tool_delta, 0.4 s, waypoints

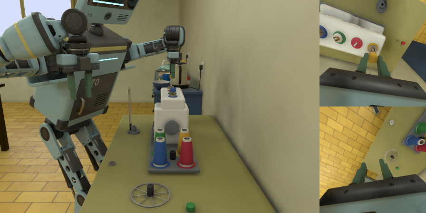R -237 174 758, 0 100 0, 74 0 68, 38. L 67 201 1333, 1 100 1, -9 -1 100, 26. Base. Camera 517, 0 27 96, 100 0 0

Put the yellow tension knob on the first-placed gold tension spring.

R501500500 L505499512501501500474 B500500500
